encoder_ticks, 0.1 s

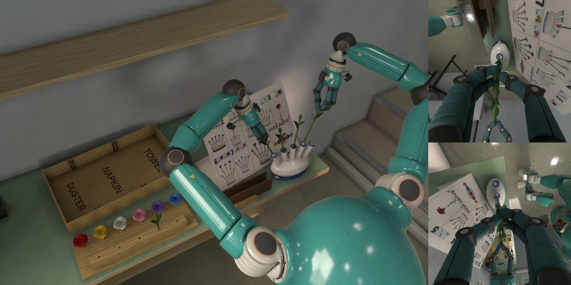R joints 152 80 -100 86 -47 98 44, 490 -239 308, -7 25 -97, -99 5 9, 0, tips 0 -5 144, 12 9 147, -12 13 148. L joints 129 54 -72 88 -58 80 62, 504 -11 250, -7 -44 -90, 100 -8 -3, 0, tips 0 7 145, 12 -11 147, -12 -10 147. Torso joints 375. Base. Camera -321 531 1159, 66 -29 -70, -41 -91 -1
3776,2961,912,3032,1510,3166,2544,0,0,-5,144,12,9,147,-12,13,148,3520,2665,1234,3052,1389,2960,2749,0,0,7,145,12,-11,147,-12,-10,147,375,0,0,2048

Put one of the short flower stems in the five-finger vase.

3771,2963,912,3041,1508,3158,2545,0,0,0,142,12,7,146,-12,7,146,3520,2665,1234,3052,1389,2960,2749,0,0,1,142,12,-6,145,-12,-5,145,375,0,0,2048
